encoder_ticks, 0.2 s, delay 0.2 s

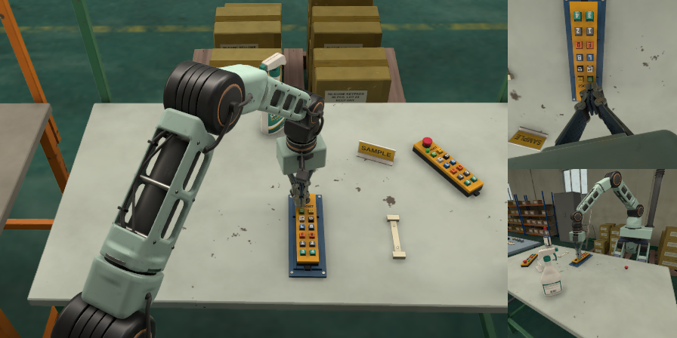R joints 25 51 -6 83 6 46 -49, 529 -284 60, 0 -1 -100, -27 96 -1, 0. Torso joints 321. Base. Camera -329 -241 1085, 68 5 -73, 4 -100 -3
2338,2626,1980,2998,2115,2572,1492,0,321,0,0,2048

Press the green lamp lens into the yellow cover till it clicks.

2340,2655,1983,2986,2116,2558,1492,0,321,0,0,2048
